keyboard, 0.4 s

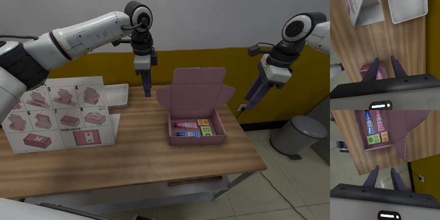R 337 341 377, -3 100 4, 31 -3 95, 44. L -71 327 439, 0 100 9, -2 -9 100, 44. Base. Head 12 46. Camera 1264, 0 72 70, 100 0 0

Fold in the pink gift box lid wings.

R> d2 r7 w51 i2 q15 l2
